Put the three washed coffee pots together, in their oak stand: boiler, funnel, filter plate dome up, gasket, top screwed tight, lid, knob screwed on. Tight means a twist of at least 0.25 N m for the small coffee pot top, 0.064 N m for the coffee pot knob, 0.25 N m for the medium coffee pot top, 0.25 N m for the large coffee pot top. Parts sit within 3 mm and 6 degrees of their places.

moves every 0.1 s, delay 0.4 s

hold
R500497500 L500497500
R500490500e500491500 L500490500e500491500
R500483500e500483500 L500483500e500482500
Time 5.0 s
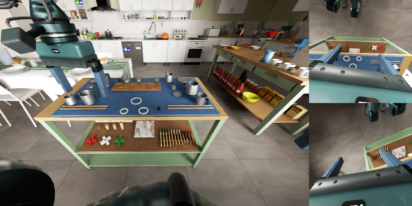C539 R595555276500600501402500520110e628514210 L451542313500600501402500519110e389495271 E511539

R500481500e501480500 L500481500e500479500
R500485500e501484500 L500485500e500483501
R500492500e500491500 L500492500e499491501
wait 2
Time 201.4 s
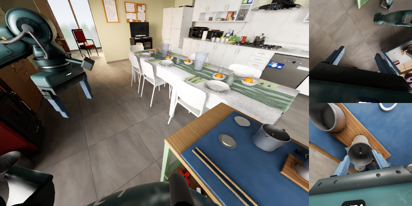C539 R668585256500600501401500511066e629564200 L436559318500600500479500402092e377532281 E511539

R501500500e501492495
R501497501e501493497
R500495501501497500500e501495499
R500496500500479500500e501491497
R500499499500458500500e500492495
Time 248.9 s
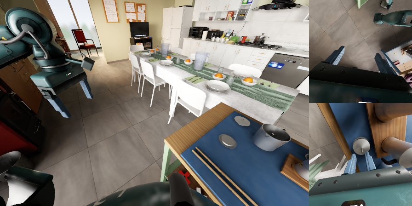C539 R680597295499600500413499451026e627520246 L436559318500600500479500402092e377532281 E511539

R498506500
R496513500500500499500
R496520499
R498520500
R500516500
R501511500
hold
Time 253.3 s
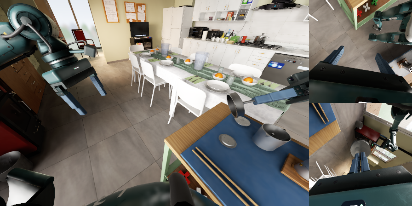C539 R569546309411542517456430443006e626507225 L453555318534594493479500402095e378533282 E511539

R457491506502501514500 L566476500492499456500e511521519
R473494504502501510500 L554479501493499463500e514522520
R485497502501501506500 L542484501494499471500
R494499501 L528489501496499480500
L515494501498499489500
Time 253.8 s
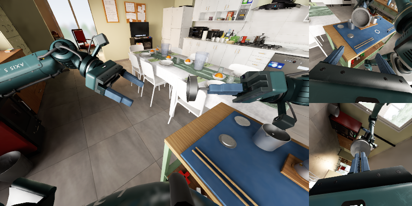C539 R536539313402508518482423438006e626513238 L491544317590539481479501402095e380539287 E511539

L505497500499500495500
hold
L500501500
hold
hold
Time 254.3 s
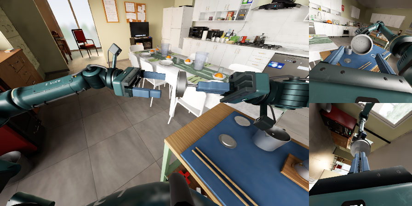C539 R530537313402500519487423437006e626515244 L507537318598500481481501402095e387549296 E511539

hold
hold
hold
L501500499
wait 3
L507498498500499500500
L515497496
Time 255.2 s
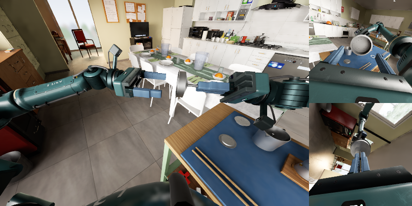C539 R530537314402500519487423437006e626515244 L507537318598500480480501402095e387550296 E511539

L519496495501499500500
L519496495
L516498496500499500500
L511500498
L506500499
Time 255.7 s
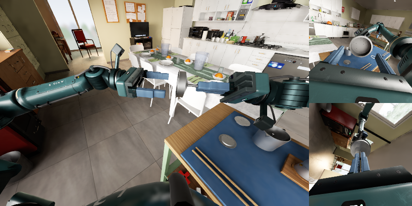C539 R530537314402500519487423437006e626515244 L510537317598500481481501402095e389549298 E511539

hold
hold
L500500500500500500460
L500500500500500500460
L500500500500500500460
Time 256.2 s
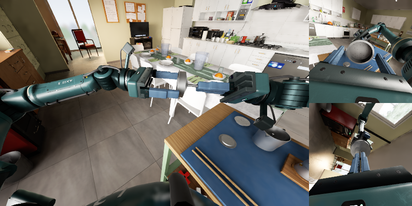C539 R530537314402500519487423437006e626515244 L517536315598500482482501402095e393548302 E511539

L500500500500500500460
L500500500500500500490
L500500500500500500490
L500500500500500500490
hold
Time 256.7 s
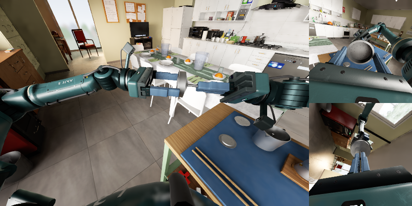C539 R530537314402500519487423437006e626515244 L518536315598500482482501402079e393548302 E511539

hold
hold
hold
R500500500500500500519
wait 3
R502500500
R507500499
R514500497
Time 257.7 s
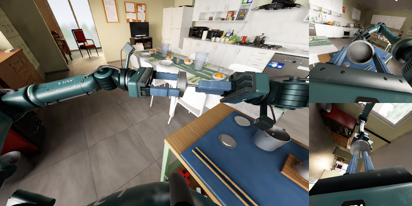C539 R530537314402500519487423437025e626515244 L518536315598500482482501402079e393548302 E511539

R519500496
R518500497
R512500498e504506492
R506500499
hold
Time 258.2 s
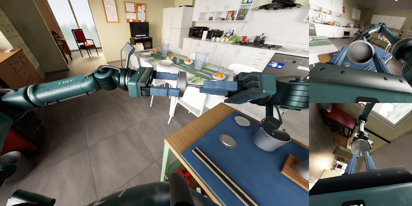C539 R535537312402500520487423437025e627516240 L518536315598500482482502402079e393548302 E511539

hold
hold
B500500496
B499498486
B497497470
B495495455
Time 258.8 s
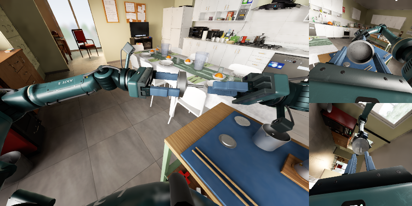C539 R539537312402500519487423437025e628517238 L518536315598500482482501402079e393548302 E511539

B494494443
B494493434
B494493429
B493493429
B493493431
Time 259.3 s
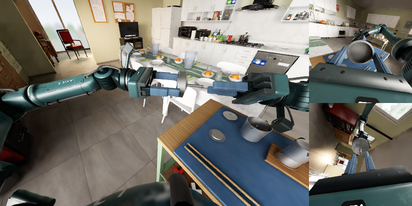C539 R539537312402500519487423437025e628517241 L518536315598500482482501402079e391548300 E511539

R500499499 B494493437
B495494448
B496496461
B498498476
B500499489
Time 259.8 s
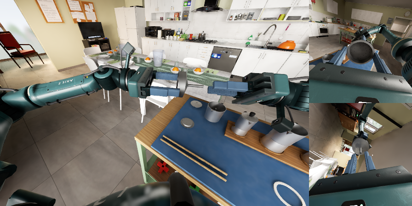C539 R539537312402500520487423437025e628517241 L518536315598500482482502402079e391548300 E511539

B500498489
B499496476
B498494459
B498492445
B498491436
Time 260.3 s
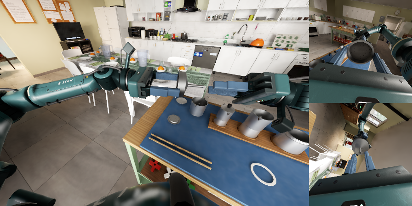C539 R539537312402500520487423437025e628517238 L518536315598500483483501402079e393548302 E511539

B497490430
B497490428
B497490430
B497491435
B498493445
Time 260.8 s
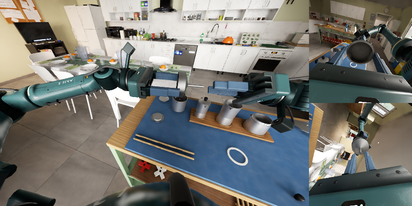C539 R539537312402500519487423437025e627517241 L518536315598500482482501402079e390548299 E511539

B499494457
B499496473
B499498488
R499500500 B500499490
B501497479
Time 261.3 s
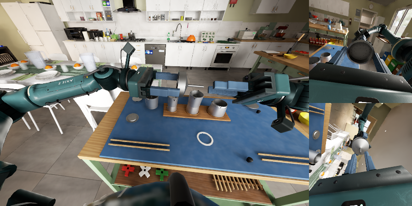C539 R539537312402500520487423437025e628517240 L518536315598500482482502402079e391548301 E511539

B502495462
B502492448
B502491437
B501490431
B501490428
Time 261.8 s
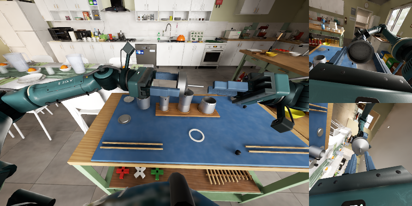C539 R539537312402501519487423437025e628517239 L518536315598500483483501402079e392548300 E511539

B502490430
B502490435
B502492444
B501494457
B501496471
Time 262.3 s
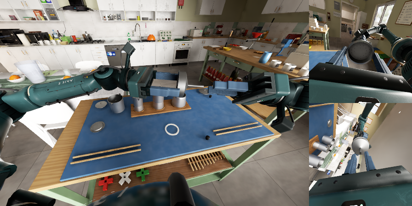C539 R539537312402500520487423437025e628517238 L518536315598500482482502402079e393548302 E511539

B500498486
B501499490
B502498481
B503496464
B504494450
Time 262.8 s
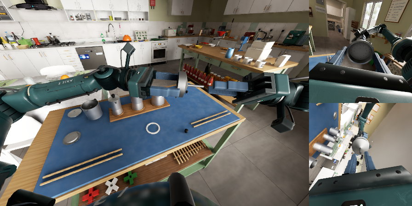C539 R539537312402500520487423437025e628517238 L518536315598500482482501402079e392548301 E511539

B506493439
B506492432
B506492429
B506492429
B506492432
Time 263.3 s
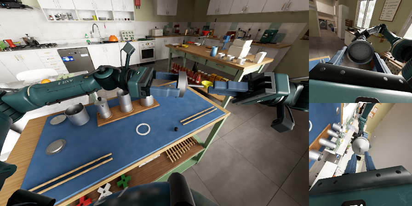C539 R539537312402500519487423437025e628517240 L518536315598500482482502402079e391548299 E511539

B505493441
B504495454
B503496467
B502498482
hold
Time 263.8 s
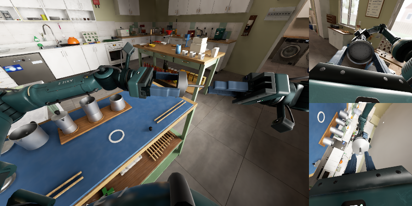C539 R539537312402500520487423437025e627517240 L518536315598500482482501402079e391548299 E511539

hold
hold
hold
R501500500500500499500 L499500501
R504502498502500496500 L494502503499500503500
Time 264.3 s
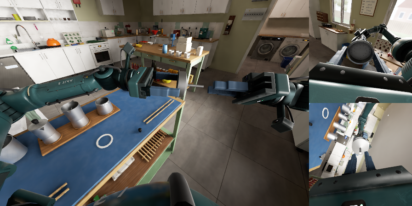C539 R539537312402500519487423437025e628517237 L518536315598500482482501402079e393548302 E511539

R509504495504500491500 L486504507498500507500
R518509491507498481500 L474510514496499513500
R526514487511497472500 L462516521494499518500
R533519484513494465500 L451520527492498522500
R539521481514491462500 L446523529492497525500
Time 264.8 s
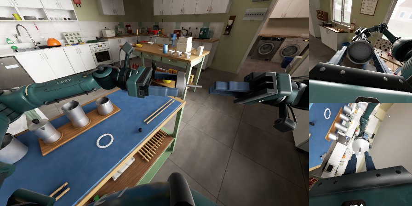C539 R540538311402504520484425436025e628517237 L516536316598503482482500402079e392547301 E511539

R543522480513488459500 L443525531492495527500
R544521480511485459500 L443525531493494527500e495486492
R545520481509483459500 L442524531493493527500e498485495
R547519480507481460500 L441524531493493527500
R547517480504479461500 L442523530494492527500
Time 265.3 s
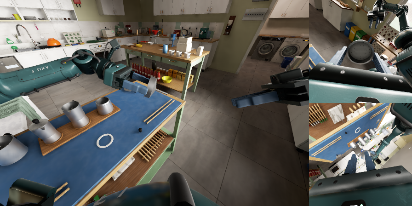C539 R557546303417553516458458420025e626508224 L493546329592536484489483402079e384539293 E511539

R546515481501478463500 L442523530496491527500
R539512483499481469500 L441523531497490527500
R530509486498485476500 L440522531497489526500
R520506491498490484500 L440522531498489526500e509490509
R511503495499494490500e497495501 L440522532499488526500
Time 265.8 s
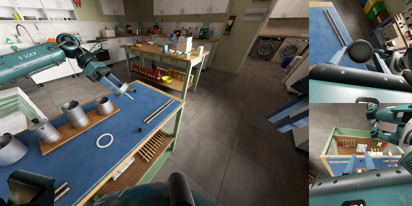C539 R583556292474596505475498403025e616492216 L459559347564576489518472406079e384532291 E511539

R504501498 L441520532501488525500
L442519530502488525500
R500500500499500500500 L451517525502490521500
L463514520502492516500
L477510513502496510500
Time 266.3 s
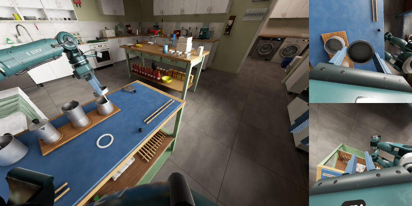C539 R593559287500600501491501400025e612489216 L430570362530595495545481413079e387529295 E511539

R500500500 L488507507501498506500
L496503503
L499501502
hold
hold
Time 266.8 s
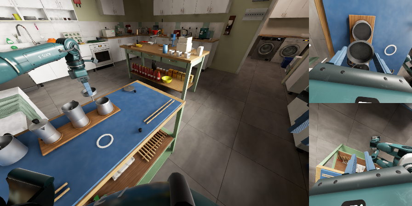C539 R593559287500600500491500400025e612488216 L410578372501600500561499421079e392529299 E511539

hold
L505502503
L511504507
L519507511
L522509514
L518513512
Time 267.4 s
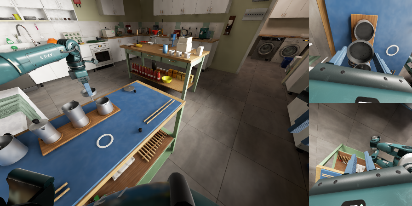C539 R593559287500600500491500400025e612488216 L409578372500600500561500421079e392529300 E511539

L511517507
L504522502
L501524500
L499519500
L500511500
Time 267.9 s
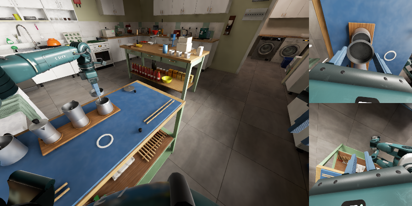C539 R593559287500600500491500400025e612488216 L418582378500600499561499421079e399530305 E511539

L500504500
L500501500
hold
hold
hold
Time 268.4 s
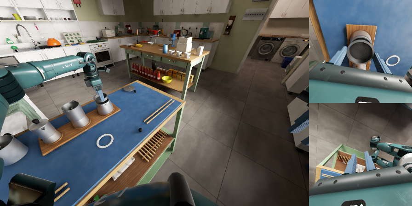C539 R593559287500600500491500400025e612488216 L419592378500600500561499421079e399534306 E511539

L501502500
L502503501
L502505501
L501505500
L500507500
L499508500
L500509500
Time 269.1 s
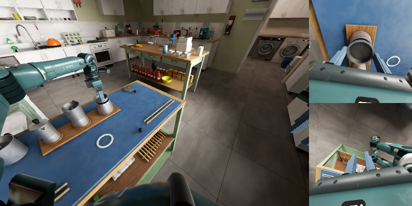C539 R593559287500600500491500400025e612488216 L419593379500600500561499421079e399534307 E511539

L500508500
L500505500
hold
hold
L500500500500500500513
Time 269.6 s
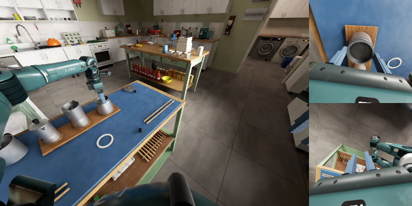C539 R593559287500600500491500400025e612488216 L419597379500600500561499421079e399536307 E511539

hold
hold
hold
L500499500
L500493500e500493498
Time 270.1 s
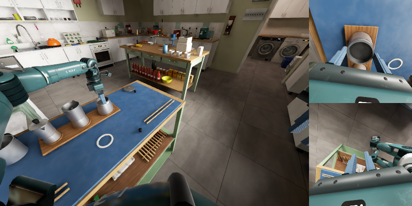C539 R593559287500600500491500400025e612488216 L419598379500600500561500421087e399536307 E511539

L499485499
L494476494
L485471488500500500460
L473468480500499500460
L463469472500499500460
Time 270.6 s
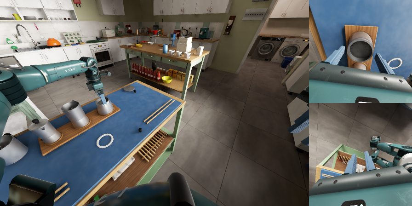C539 R593559287500600500491500400025e612488216 L419596379500600500561500421092e399535307 E511539

L457475467500499500460
L456482465499499500460
L453489462499498500460
L449495460499498500465
L448498460
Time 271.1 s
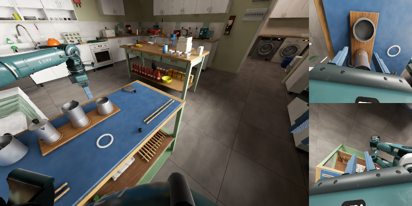C539 R593559287500600500491500400025e612488216 L406581369500600501562500421069e390530298 E511539

L448498460500499500500
L448498459500498500500
L449499459
L449502459499499500500
L448504459499498500500
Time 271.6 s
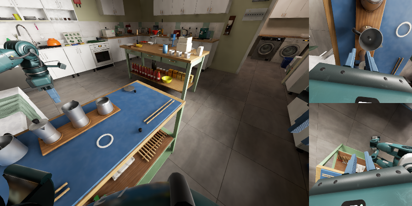C539 R593559287500600500491500400025e612488216 L380576348500600500564500423024e375535277 E511539

L448509460
L449513461500498501500e498518476
L450515461
L450515461500499500500
L449515461499499501500
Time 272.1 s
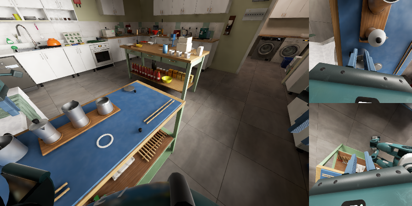C539 R593559287500600500491500400025e612489216 L349578324501600500566500425020e367545255 E511539

L450515462500498501500
L455515465
L462517471500499501500e499501501
L474524481e500504501
L484533489e500505499
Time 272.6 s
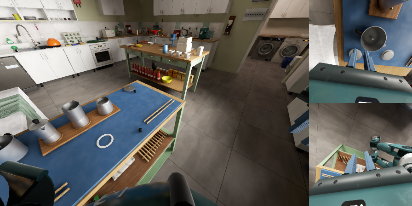C539 R593559287500600500491500400025e612489216 L325585306501600500568500427020e367551247 E511539

L490538494e500506499
L493537495
L496526497
L498514499
L499505500
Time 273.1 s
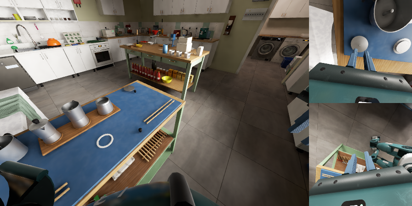C539 R593559287500600500491500400025e612489216 L310601294500600500569500428020e367553246 E511539

hold
L500500501
hold
hold
hold
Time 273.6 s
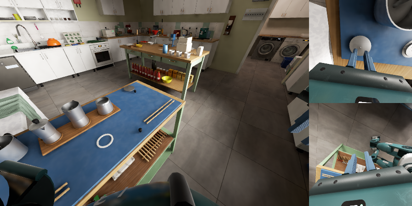C539 R593559287500600500491500400025e612488216 L309609293500600500569500428020e367554246 E511539

L500505501
L500510501
L500514501
L501516501
L500513500500499500500
L500509500
L500504500
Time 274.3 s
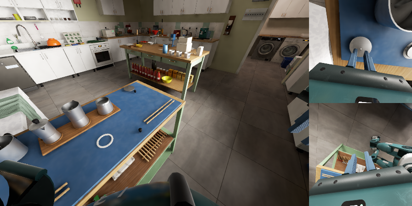C539 R593559287500600500491500400025e612488216 L309611293500600500569500428020e367554246 E511539

hold
hold
L500500500500500500480
hold
hold
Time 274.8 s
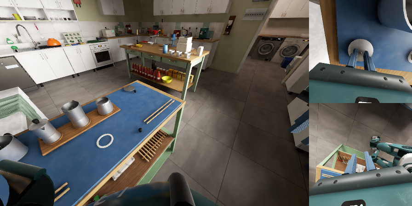C539 R593559287500600500491500400025e612488216 L309616293500600500570500428020e368554247 E511539

hold
hold
hold
hold
hold
L500493500
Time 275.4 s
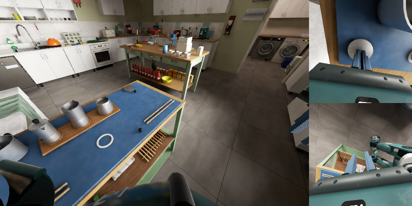C539 R593559287500600500491500400025e612488216 L309616293500600500570500428004e368554247 E511539

L500484500
L500469500e499497499
L500456500e499494500
L501449500e498491503
L503450501e498490506
L508460505
L515472511499501500500
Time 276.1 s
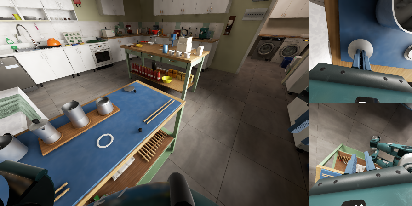C539 R593559287500600500491500400025e612488216 L309609293500600500570501428004e367554246 E511539

L528481520
L540485527
L548486532500501499500
L551486534500502499500
L553485536
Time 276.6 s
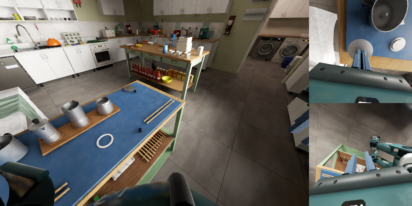C539 R593559287500600500491500400025e612488216 L312587295500600500569501428004e367550247 E511539

L553485536500502499500
L552486536
L553488536500501499500
L554492536500501500500
L554497536501502500500
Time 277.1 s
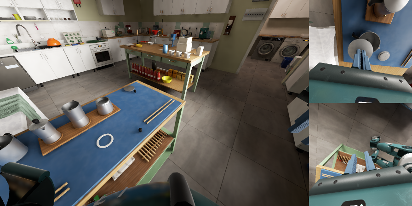C539 R593559287500600500491500400025e612488216 L337579312499600500568500426004e367549248 E511539

L553500537
L551501535500501499500
L543504529500501499500
L533507523
L520508514
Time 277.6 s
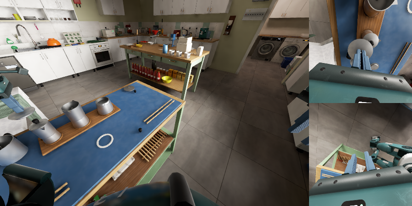C539 R593559287500600500491500400025e612488216 L364574330499600500566500425004e368543260 E511539

L510507507500501500500
hold
hold
L500500500
hold
